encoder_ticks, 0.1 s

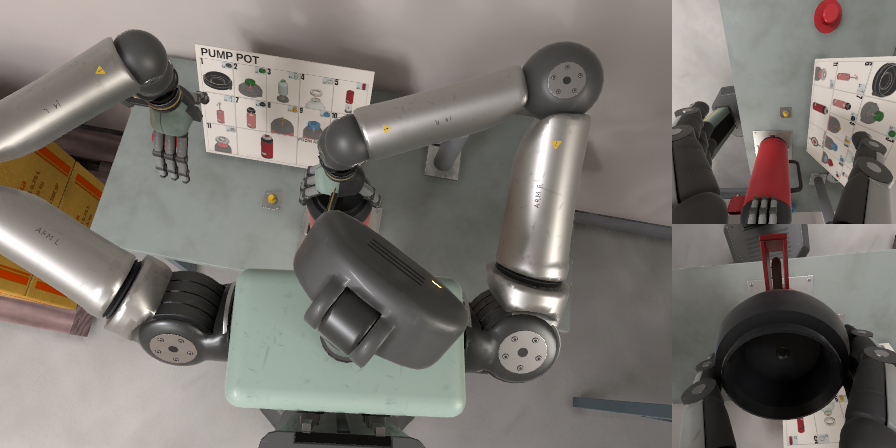R joints 122 8 -103 123 -65 21 124, 355 22 280, 1 1 -100, 14 99 1, 126, tips 0 -78 143, 23 69 146, 0 73 145, -23 69 146. L joints 146 54 -135 120 -78 27 -46, 447 326 335, 1 0 -100, 98 -22 1, 126, tips 0 87 137, 23 -86 139, 0 -86 139, -23 -86 139. Torso joints 726. Base. Camera 0 15 1225, 30 1 -95, 5 -100 0
3438,2144,877,3447,1304,2293,3457,126,0,-78,143,23,69,146,0,73,145,-23,69,146,3710,2663,510,3413,1161,2352,1522,126,0,87,137,23,-86,139,0,-86,139,-23,-86,139,726,0,0,2048

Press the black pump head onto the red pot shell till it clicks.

3429,2136,857,3445,1317,2276,3456,118,0,-36,152,23,44,150,0,45,150,-23,47,150,3707,2661,509,3408,1163,2352,1519,126,0,87,137,23,-87,139,0,-86,139,-23,-87,139,726,0,0,2048
